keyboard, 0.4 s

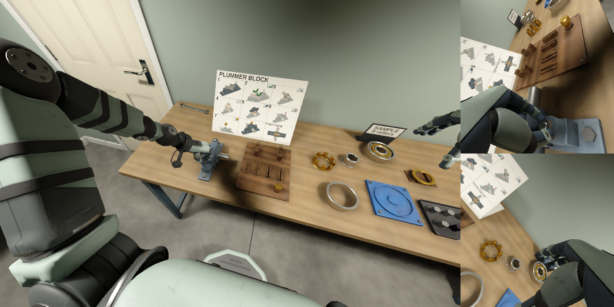R 442 254 220, 0 100 0, 25 0 97, 81, tips 13 -10 103, 18 89 104, 3 90 105, -11 90 102. L -105 512 365, 1 100 -1, -91 0 -42, 4, tips 12 -28 104, 13 -51 104, 6 -37 53, -8 -36 47. Base. Head 14 52. Camera 598, 0 79 62, 100 0 0

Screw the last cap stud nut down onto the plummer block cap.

L> e8 thumb -9 27 12 index -1 -24 11 ring 0 1 1
